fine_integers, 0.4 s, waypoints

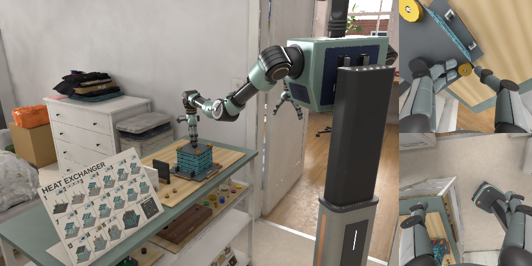R 581 -169 227, -1 0 -100, -83 -56 1, 126, tips 0 -80 143, 12 78 144, -12 79 144. L 597 404 155, 0 0 -100, 100 -10 0, 32, tips 0 25 145, 12 -24 146, -12 -24 146. Base. Camera -940 847 759, 90 -28 -33, -31 -95 -3
58137,-16903,22702,27688,-14721,-53,12610,0,-7985,14272,1152,7849,14386,-1151,7878,14389,59726,40389,15451,-23232,-21092,-29,3167,0,2496,14497,1151,-2384,14622,-1152,-2379,14602,0,0,0

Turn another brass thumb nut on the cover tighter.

58283,-16846,22656,27678,-14718,-74,12610,0,-7895,14300,1152,7882,14372,-1151,7911,14375,59799,40333,15019,-23322,-21056,-5,1091,0,1368,14507,1151,-1257,14639,-1152,-1249,14627,-6,1,-1
